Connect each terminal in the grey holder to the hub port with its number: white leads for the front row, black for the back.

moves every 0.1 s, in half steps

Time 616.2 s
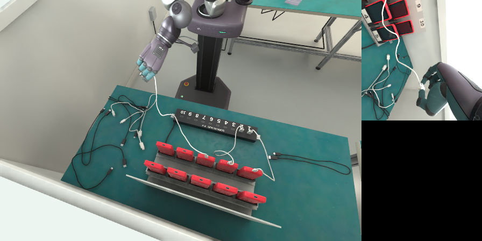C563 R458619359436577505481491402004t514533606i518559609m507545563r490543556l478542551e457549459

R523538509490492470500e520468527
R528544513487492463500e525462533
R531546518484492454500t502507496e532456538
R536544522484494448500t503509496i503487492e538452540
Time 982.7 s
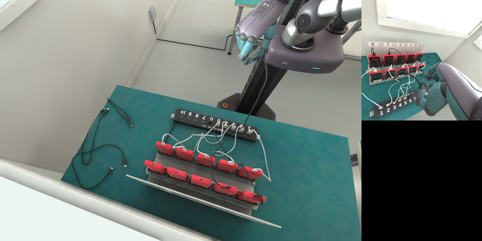C563 R542588338512597480412501452004t516533607i518559609m506545562r490543555l478542550e645539348

R430642498472544484500t502513492i504484489
R430642498472544484500t502515491i504483488
R432642497471544486500t502517490i504481487
R432642497471544489500e405522457
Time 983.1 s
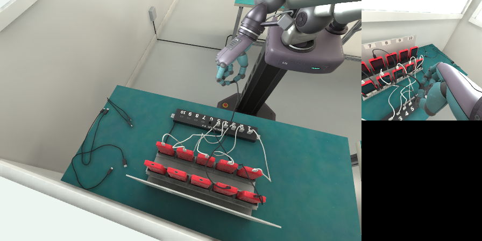C563 R531609336514592462404504473004t516533607i518559608m506545563r490543555l478542550e633539343

R437640498469544492500e405536450
R440640501469546495500e405554443
R446638502469544495500e408570440
R452640507468544496500e413588436
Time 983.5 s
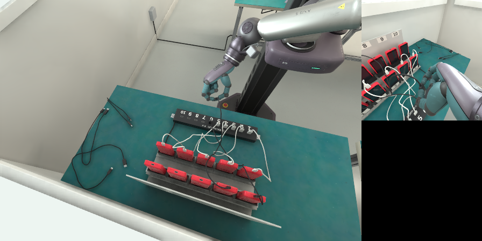C563 R522630334508584446400505494004t516533607i518559608m506545563r490543555l478542550e618545335

R462640512470542497500e422604438
R469640515470542500500e431618439
R477638518472540501500e441626445
R483636523472540501500e452632450
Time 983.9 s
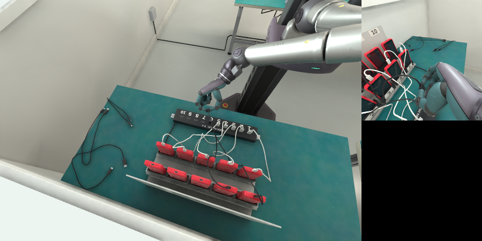C563 R517651335495574433401507514004t516533607i518559608m506545563r490543555l478542550e607561326

R488634523472540504500e464636458
R492626524472538504500e473632465
R496594519480530503500
Rt502515491i504483488
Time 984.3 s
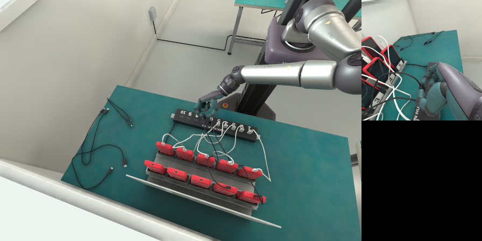C563 R515668338481565426405508531004t516533607i518559608m506545563r490543555l478542550e602581320

Rt501510494i503487492m500500499
Rt502509496i502489495
R500502503
hold
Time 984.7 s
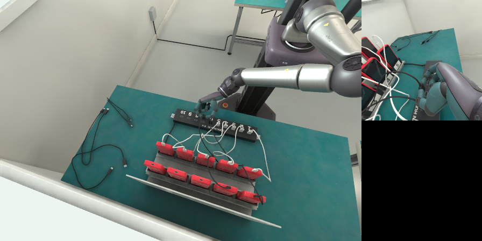C563 R515670338479564426406508533004t517533607i518559609m506545562r490543555l478542550e601584320

Rt502509495
hold
hold
R499498502499500502500
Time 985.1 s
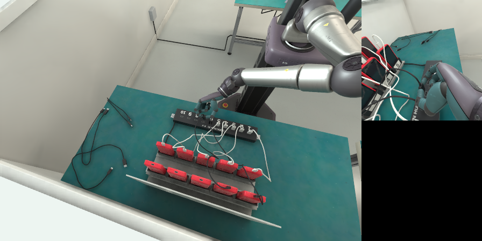C563 R515670338480564426406508533004t517532607i518559609m506545562r490543555l478542550e601584320

hold
hold
hold
R498508503496488509500
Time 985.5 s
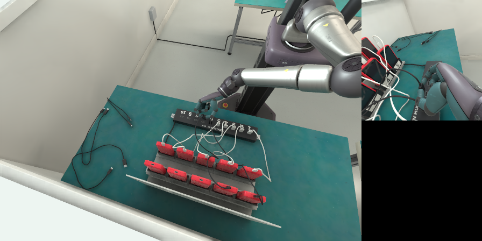C563 R515670338479564426406508533004t517532607i518559609m506545562r490543555l478542550e601584320

R496516505493478517500
R497526508490474520500
R497528508489478519500t501512494i502487493m500500501
R498522506t502513493i503486492
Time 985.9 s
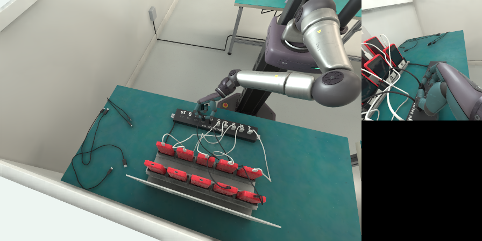C563 R515673339483558421402500521004t517532607i518559609m506545562r490543555l478542550e597594320

R498512506494492508500t501510495i502489494e490540500
R500504503498496503500e497520498
hold
hold
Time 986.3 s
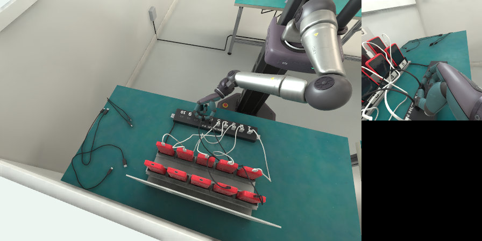C563 R515674339483557419402498519004t517532607i518559609m506545563r490543555l478542550e595599320

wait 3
R499500502
R498500503
hold
R498500503
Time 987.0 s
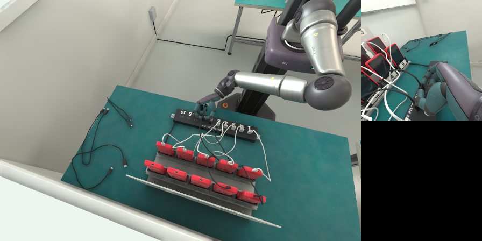C563 R514674339483557419402498519004t517532607i518559609m506545563r490543555l478542550e595599320

hold
hold
R500500500504504501500
R501498498507510500500
R503498500510512500500
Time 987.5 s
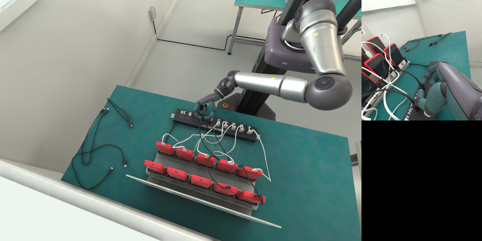C563 R514674339482558421402498520004t517532607i518559609m506545563r490543555l478542550e596599320

R503498500508514499500
R502502501
R500504500
R500506500503502500500
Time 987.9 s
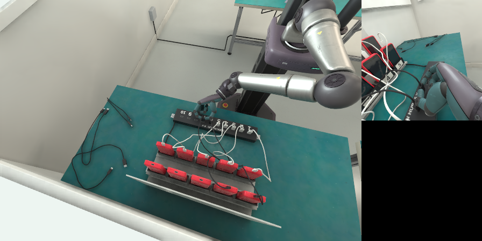C563 R514675339478561424403497526004t517532607i518559609m506545563r490543555l478542550e599596319

R500506500
R502506501
R502506501
R500506500i502488494
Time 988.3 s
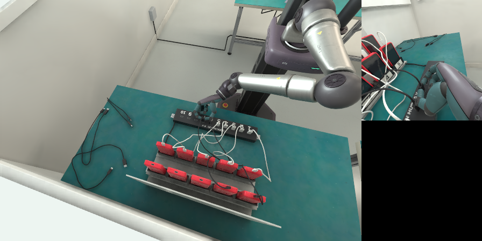C563 R514675339478562424404497526004t518532607i518559609m506545563r490543555l478542550e599596319

R500506500t501512493i503487492
Rt501514492i503485491
Rt501516491i503484490
Rt501518490i501482488
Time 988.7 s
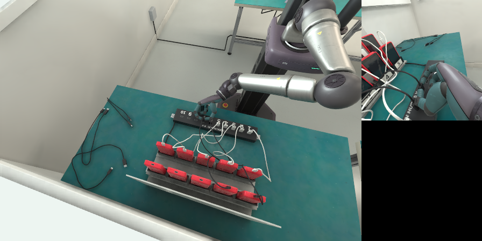C563 R514676339478562424404497526004t518532607i520559609m506545563r490543555l478542550e599596319

Rt502519489i503481487
hold
hold
hold
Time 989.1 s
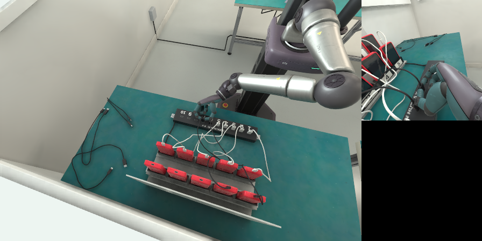C563 R514676339478562424404497526004t518532607i518559609m506545563r490543555l478542550e599596319

hold
R503504500501494508500
R504504501504488518500e514546498
R504504501503484517500
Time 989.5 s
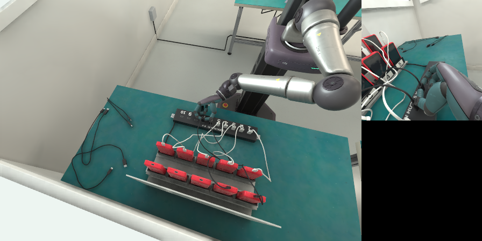C563 R514676339477561424403492523004t519532607i518559609m506545563r490543555l478542550e600598319

R503506502497486510500
R500506503494494501500
R499506504492502497500
R500506503495510494500
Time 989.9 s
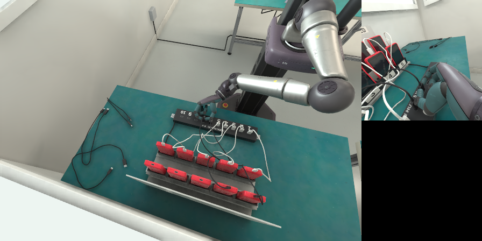C563 R514676339479559422402491520004t519532607i518558609m506545563r490543555l478542550e599602319

R499506502497516490500e508482496
R500506500502520491500
R500504500504522491500
R501504498506520495500
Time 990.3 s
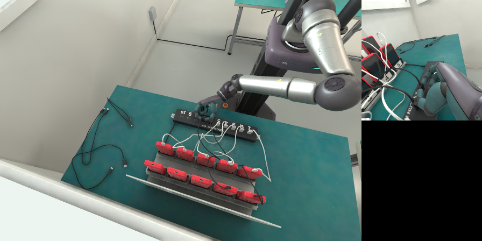C563 R514676339474561425405495529004t519532607i518559609m506545563r490543555l478542550e601598319

R501504498510516497500
R501504498509508502500
R501504498508500503500
R500504500502490504500
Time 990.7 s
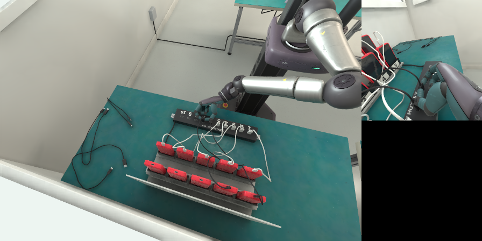C563 R514676339471563428406493533004t519532607i518559609m506545563r490543555l478542550e604595318

R502504501496486505500
R500504503495486504500
hold
hold
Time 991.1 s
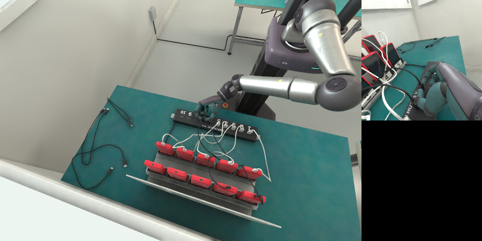C563 R514676339474562426404492527004t519532607i518558609m506545563r490543555l478542550e602599319

R502504501
hold
Rt500520488
hold
hold
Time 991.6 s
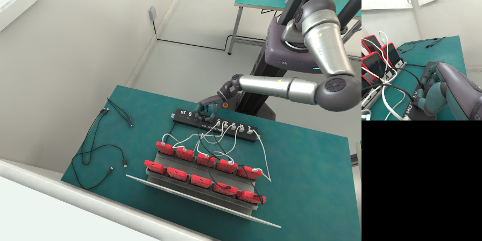C563 R514676339474561425404492526004t519532607i518559609m506545563r490543555l478542550e602599319

R503506500506496509500
R504506498508490516500
R504508498505488516500
R502508501500488510500e502540501
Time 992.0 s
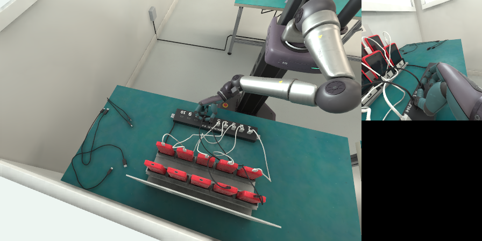C563 R515676339473562426404486523004t519532607i518559609m506545563r490543555l478542550e603602318

R500510503494494501500e493528502
R500510503494502495500e490506503
R499510502494510491500e497490500
R499510502498516489500e503474500
